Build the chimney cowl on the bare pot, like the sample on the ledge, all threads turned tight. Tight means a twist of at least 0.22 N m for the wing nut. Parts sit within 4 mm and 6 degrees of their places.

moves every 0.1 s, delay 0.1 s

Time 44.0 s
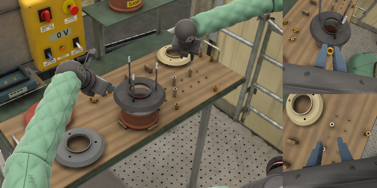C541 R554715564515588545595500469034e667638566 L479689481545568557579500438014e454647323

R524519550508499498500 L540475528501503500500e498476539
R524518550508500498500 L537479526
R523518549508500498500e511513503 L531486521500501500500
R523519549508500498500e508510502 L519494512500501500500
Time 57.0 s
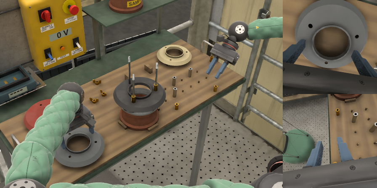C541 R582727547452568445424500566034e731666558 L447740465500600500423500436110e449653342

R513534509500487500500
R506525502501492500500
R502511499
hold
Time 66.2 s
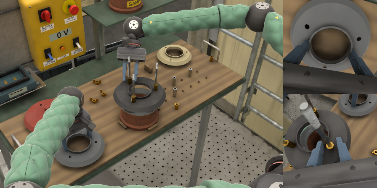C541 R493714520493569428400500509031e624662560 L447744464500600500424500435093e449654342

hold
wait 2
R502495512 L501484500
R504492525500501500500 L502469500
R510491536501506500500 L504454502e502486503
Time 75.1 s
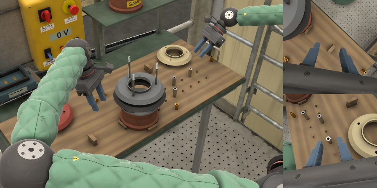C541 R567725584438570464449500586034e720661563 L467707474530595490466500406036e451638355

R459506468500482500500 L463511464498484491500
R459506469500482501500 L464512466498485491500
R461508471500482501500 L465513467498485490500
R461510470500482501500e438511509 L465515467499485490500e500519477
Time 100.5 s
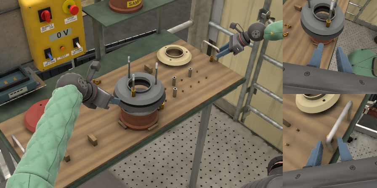C541 R598741610428568514519500598034e747666550 L482693470548568556576500435031e456651313

R498501499
hold
hold
R500498499
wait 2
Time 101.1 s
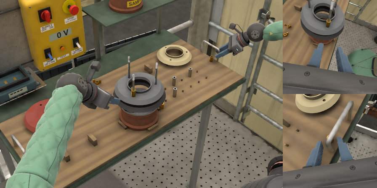C541 R597742610428568514519500598034e746666551 L482693471548568556576500435031e456651313

hold
hold
R500498499
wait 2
R502497499
R503496499
R501497499
R498500499
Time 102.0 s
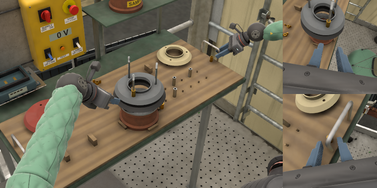C541 R598742610428568514519500598034e747666550 L482693471548568556576500435031e456651313

R497501499
hold
hold
hold
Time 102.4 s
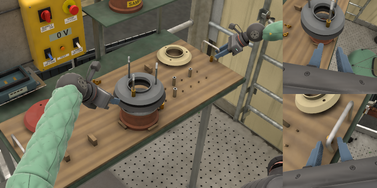C541 R597742610428568514519500598034e746666551 L482693471548568556576500435031e456651313

hold
R502496499
R503495498500500501500
R501497499
R498500499
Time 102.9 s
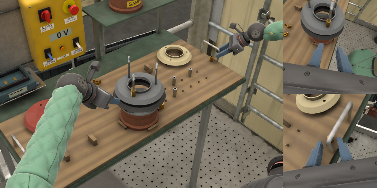C541 R598741610428568514519500598034e747666550 L482693471548568556576500435031e456651313

R498501499
hold
hold
hold
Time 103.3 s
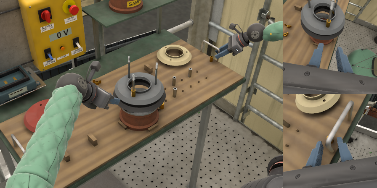C541 R597742610428568514519500598034e746667551 L482693471548568556576500435031e456651313

hold
R502496499
R503495499
R501497499
R498500499
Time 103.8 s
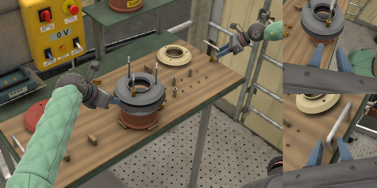C541 R598741610428568514519500598034e747667550 L482693471548568556576500435031e456651313

R497501499
hold
hold
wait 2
R502496499
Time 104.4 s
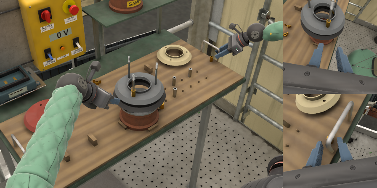C541 R597742610428568514519500598034e746667551 L482693471548568556576500435031e456651313

R504495499500500499500
R502497499
R498500500
R497501500
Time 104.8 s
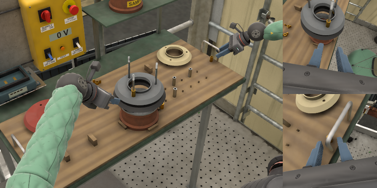C541 R598741610428568514519500598034e747667550 L482693471548568556576500435031e456651313

hold
hold
hold
hold
R502496498
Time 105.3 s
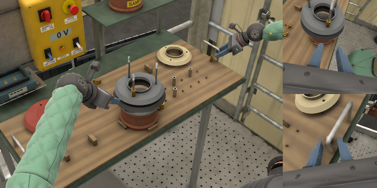C541 R597742610428568514519500598034e746667551 L482693470548568556576500435031e456651313

R503495497
R501497498
R498500499e491495505
Re492497505
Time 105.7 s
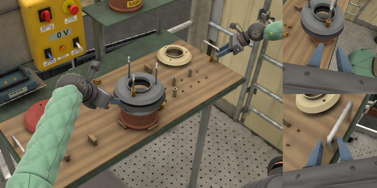C541 R598741610428568514519500598034e747667550 L482693470548568556576500435031e456651313

R499499500
hold
hold
R502496498
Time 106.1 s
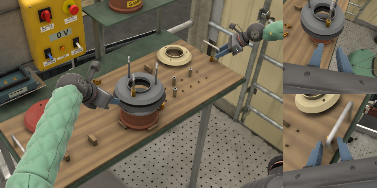C541 R597742610428568514519500598034e746666551 L482693471548568556576500435031e456651313

R503495497
R501497498
R498500499
hold
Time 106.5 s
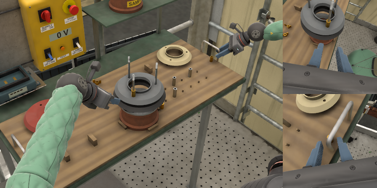C541 R597742610428568514519500598034e747666550 L482693470548568556576500435031e456651313

R499500500
hold
hold
R502496498
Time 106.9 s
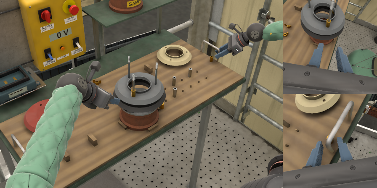C541 R597742610428568514519500598034e746666551 L482693471548568556576500435031e456651313

R504495498
R502497499
R498500499
hold
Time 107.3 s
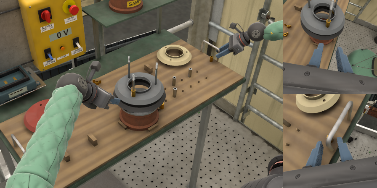C541 R597742610428568514519500598034e747666550 L482693470548568556576500435031e456651313

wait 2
R500498499
hold
R502497499
R503496499
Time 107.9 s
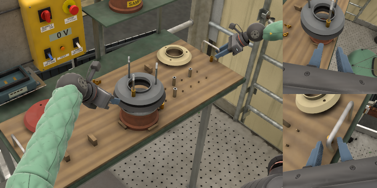C541 R597742610428568514519500598034e746666551 L482693470548568556576500435031e456651313

R501497499
R498500499
hold
hold
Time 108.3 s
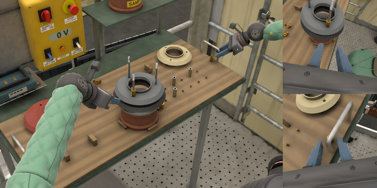C541 R597742610428568514519500598034e746666551 L482693470548568556576500435031e456651313

hold
hold
hold
R502497499
R503496499
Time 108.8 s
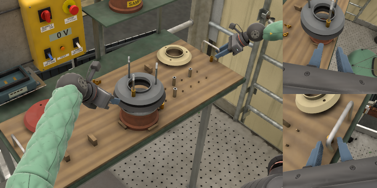C541 R597742610428568514519500598034e746666551 L482693470548568556576500435031e456651313

R501498500
R498500500
hold
R499499499
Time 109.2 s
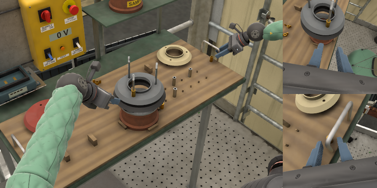C541 R597742610428568514519500598034e746666551 L482693470548568556576500435031e456651313

hold
hold
R502497498
R503496498
R501498498
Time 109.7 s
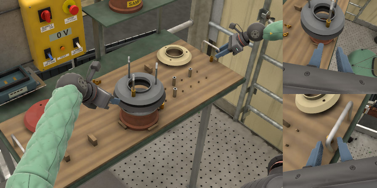C541 R597742610428568514519500598034e746666551 L482693471548568556576500435031e456651313

R498500499
hold
hold
hold
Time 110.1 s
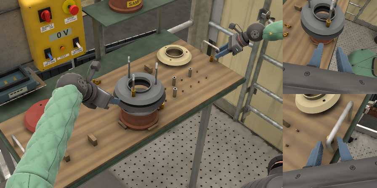C541 R597742610428568514519500598034e746666551 L482693471548568556576500435031e456651313

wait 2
R502497498
R503496498
R501498499
R498500500
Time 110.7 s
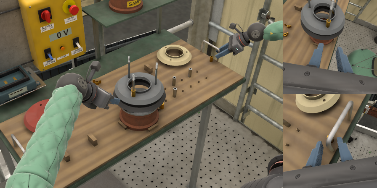C541 R598742610428568514519500598034e747666550 L482693471548568556576500435031e456651313

hold
R499499499
hold
hold
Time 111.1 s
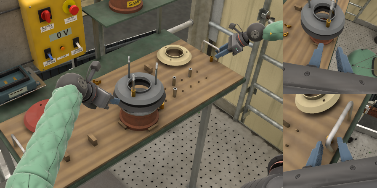C541 R597742610428568514519500598034e746666551 L482693471548568556576500435031e456651313

R502497498500501501500
R503496498
R501498499500500500500
R498500500
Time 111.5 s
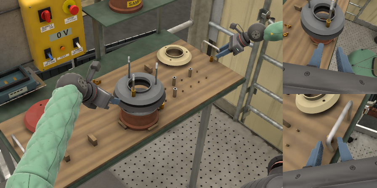C541 R598742610428568515520500598034e747667550 L482693471548568556576500435031e456651313

hold
hold
hold
hold
hold
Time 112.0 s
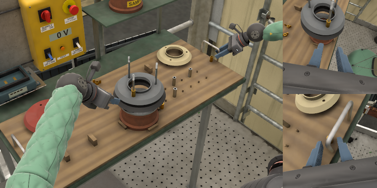C541 R597742610428568514520500598034e746667551 L482693471548568556576500435031e456651313

R502497499
R503496499
R501497500
R498500500
hold
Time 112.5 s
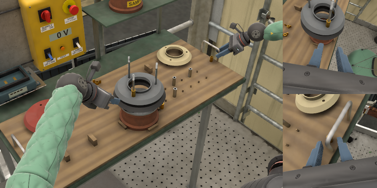C541 R598742610428568514520500598034e747667550 L482693470548568556576500435031e456651313

hold
R500498499
hold
hold
R502497498
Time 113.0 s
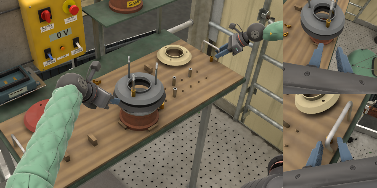C541 R597742611428568514520500598034e746667551 L482693470548568556576500435031e456651313

R503496497
R501497497e494495503
R498500498e491495505
Re492499505
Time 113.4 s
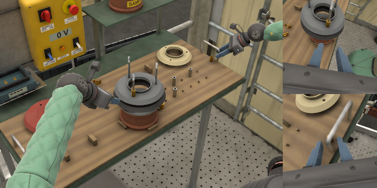C541 R598742610428568514520500598034e746666550 L482693470548568556576500435031e456651313

R499499500
hold
hold
R502497499
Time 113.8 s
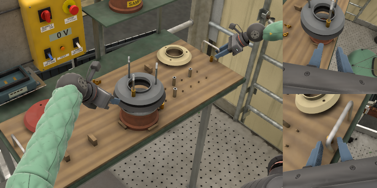C541 R597742610428568514520500598034e746666551 L482693471548568556576500435031e456651313

R503495499
R501497499
R498500499
R498501499
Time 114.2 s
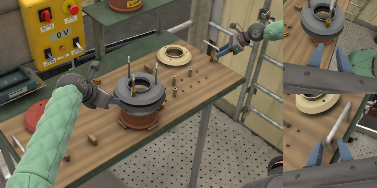C541 R597742610428568514520500598034e746666550 L482693470548568556576500435031e456651313

hold
hold
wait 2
R502497499
R503496499
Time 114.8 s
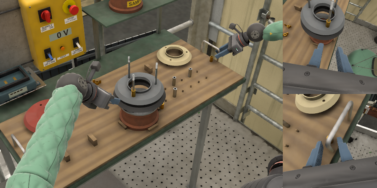C541 R597742610428568514520500598034e746666551 L482693470548568556576500435031e456651313

R501497499
R498500499
hold
hold
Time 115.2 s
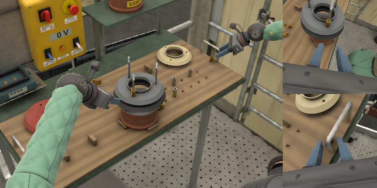C541 R597742610428568514520500598034e746666551 L482693470548568556576500435031e456651313

hold
hold
hold
R502497499
R503496499501499499500
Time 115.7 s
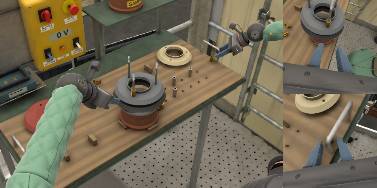C541 R597742610428568514520500598034e746666551 L482693470548568556576500435031e456651313

R501497499
R498500499500500500500
hold
R499499499
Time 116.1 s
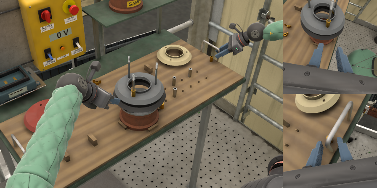C541 R597742610428568514519500598034e746666551 L482693470548568556576500435031e456651313

hold
R500498499
hold
R502497498
R503495498
R501497498
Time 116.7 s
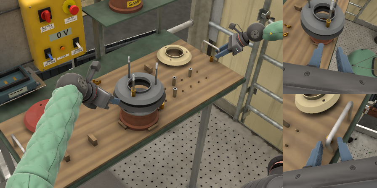C541 R597742610428568514519500598034e746666551 L482693471548568556576500435031e456651313

R498500499
hold
hold
hold
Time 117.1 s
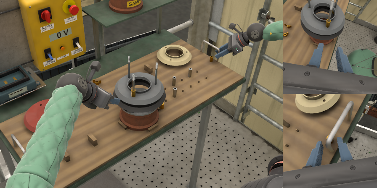C541 R597742610428568514519500598034e746666551 L482693470548568556576500435031e456651313

hold
hold
R502497499
R503496499
R501498499
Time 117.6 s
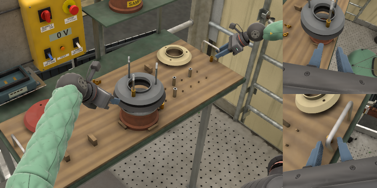C541 R597742610428568514519500598034e746666551 L482693471548568556576500435031e456651313

R498500500
hold
R499499499
hold
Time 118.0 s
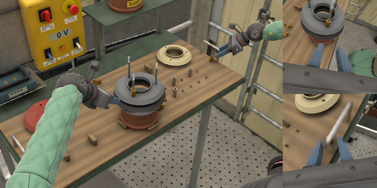C541 R597742611428568514519500598034e746666551 L482693471548568556576500435031e456651313

hold
R502496499
R503495499
R501498499
R498501499
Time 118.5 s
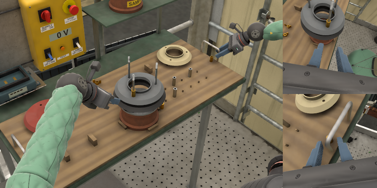C541 R597742610428568514519500598034e746666550 L482693471548568556576500435031e456651313

hold
hold
R500498499
hold
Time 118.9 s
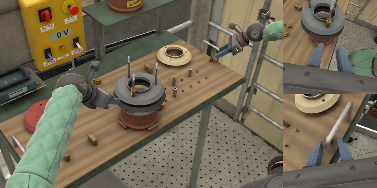C541 R597742610428568514519500598034e746666551 L482693471548568556576500435031e456651313

hold
R502496498
R503495497
R501497498
R498500499
